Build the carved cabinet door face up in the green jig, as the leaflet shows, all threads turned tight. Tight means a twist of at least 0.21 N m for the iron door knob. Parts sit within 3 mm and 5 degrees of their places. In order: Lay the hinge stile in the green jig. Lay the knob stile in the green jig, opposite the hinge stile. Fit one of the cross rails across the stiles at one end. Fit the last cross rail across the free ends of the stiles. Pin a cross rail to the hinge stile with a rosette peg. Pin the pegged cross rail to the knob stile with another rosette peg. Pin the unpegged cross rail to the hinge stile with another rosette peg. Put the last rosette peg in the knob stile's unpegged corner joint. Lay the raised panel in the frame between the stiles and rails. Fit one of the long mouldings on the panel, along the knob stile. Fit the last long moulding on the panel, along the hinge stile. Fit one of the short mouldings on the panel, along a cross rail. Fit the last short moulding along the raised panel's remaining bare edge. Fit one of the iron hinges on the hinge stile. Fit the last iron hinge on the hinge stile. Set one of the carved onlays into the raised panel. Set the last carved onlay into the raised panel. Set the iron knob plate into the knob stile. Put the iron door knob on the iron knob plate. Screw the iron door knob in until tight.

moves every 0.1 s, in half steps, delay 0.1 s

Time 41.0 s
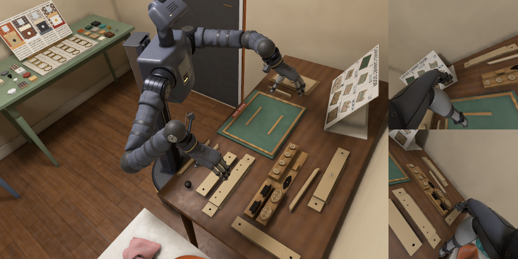C547 R491703394500600500595500470096t515488623i521606624m504606625r487607622l472604602e412709412 L577694482500600500405500530096t515512623i521394624m504394625r487393622l472396602e549675565

hold
R500494500 L500494500
R500482500e500482500 L500482500e500482500
R500466500e500466500 L500466500e500466500
R498452501e501454497 L499452503e500456500
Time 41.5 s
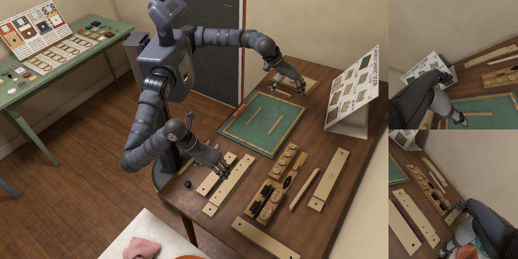C547 R491700394500600500595500470096t515488623i521606624m504606625r487607622l472604602e412705412 L577690481500600500405500530096t515512623i521394624m504394625r487393622l472396602e549671565

R499452503e501456497 L499452503e500458500
R501454502e502456499 L500456500e500458500
R500456500e500456500 L500458500e500456500
R500458500e500458500 L500458500e500456500
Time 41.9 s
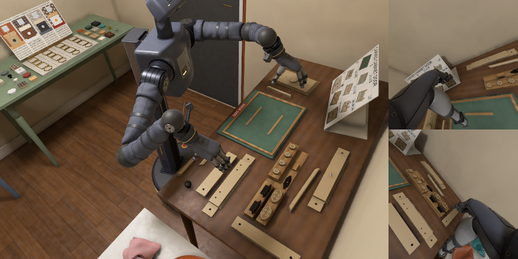C547 R491689394500600500595500470096t515488623i521606624m504606625r487607622l472604602e412696411 L577681482500600500405500530096t515512623i521394624m504394625r487393622l472396602e549661565

R500458500e500458500 L500458500e500458500
R501466502e499464503 L500464500e501462502
R500482500e498478505 L500480500e501476502
R500496500
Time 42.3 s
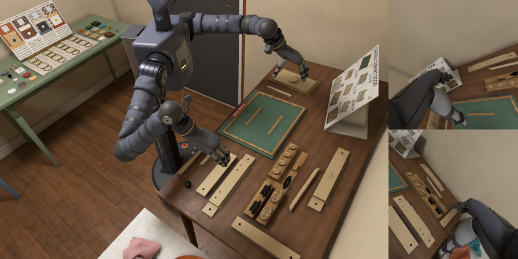C547 R491683394500600500595500470096t515488623i521606624m504606625r487607622l472604602e412689412 L577673482500600500405500531096t515512623i521394624m504394625r487393622l472396602e549654565

R500500500
hold
hold
L499498503
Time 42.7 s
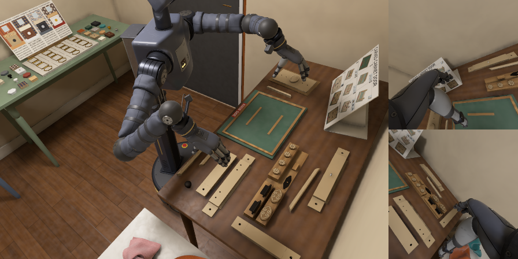C547 R491683394500600500595500470096t515488623i521606624m504606625r487607622l472604602e412689412 L577674481500600500405500530096t515512623i521394624m504394625r487393622l472396602e549654565

Lm500503500
Li498500500m500520498r500513502l500503502
Li496500500m500547483r500540494l502524507
Li495500500m502556459r502561468l506556494
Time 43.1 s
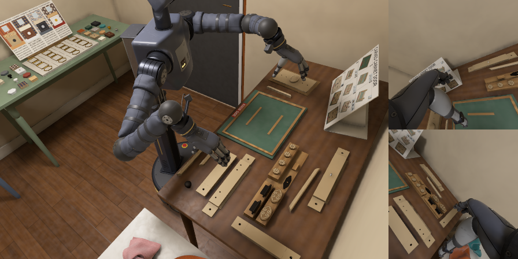C547 R491683394500600500595500470096t515488623i521606624m504606625r487607622l472604602e412689412 L577674482500600500405500530091t515512623i519394624m504417622r487410623l472402606e549654565

Lm502539454r503551450l507561465
Li498500500m502515467r502524453l504538454
Lr501505474l501510464
Ll500499488
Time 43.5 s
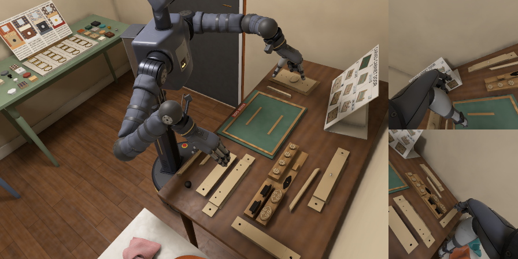C547 R491683394500600500595500470096t515488623i521606624m504606625r487607622l472604602e412689412 L577674482500600500405500530071t515512623i516395624m506456575r490460569l478462565e549654565

Lt500499500i500502500l501499495
R501498504 L500506504500508500500t500490501i500510501
R504494509 L498516512500516500500t500487501i500512501
R508486520 L498528518500526500500t500486499i500515494
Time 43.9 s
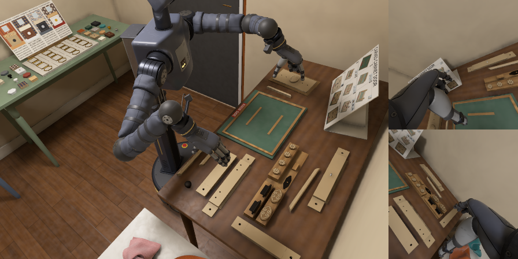C547 R492682395500600500595500470096t515488623i521606624m504606625r487607622l472604602e412688412 L577675483500600500407500536058t515504624i516404625m506456575r490460567l479461560e550655567

R512480530 L498534522500534500500t500488493i500513489
R514472540 L497538525500538500500t500491492i500507492
R516468545 L495540526498540501500t499496494i499502495
R520464552 L495540526498540501500t499497495i499500500
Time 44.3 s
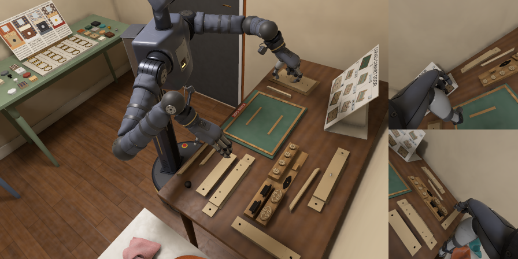C547 R494677402499600500595500470096t515488623i521606624m504606625r487607622l472604602e413683409 L576683487500600500420500559039t515491617i515416616m506456575r490460567l479461560e552663578

R523460558 L497538525500538500500t500496499i500504499m500500499r500499499l500500499
R524458561 L497538525500538500500t498499497i500501499
R523456564 L497540525500538500500t500500498i500500499
R523454564 L497540525500538500500
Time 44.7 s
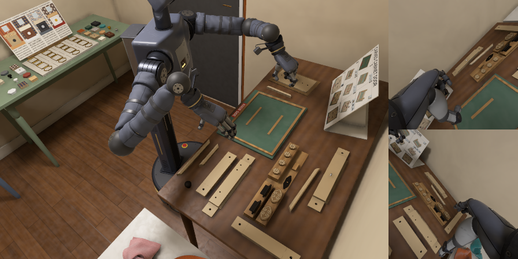C547 R499668415499600500595501470096t515488623i521606624m504606625r487607622l472604602e415668405 L575692493501600500440500580036t514488614i515418614m506456574r490459566l479461559e552670588

R524454566 L497538525501538502500m500500501
R525456563 L497538525499538503500l500500501e495520536
R524458561 L496538523498540501500
R523460558 L497540525500540500500
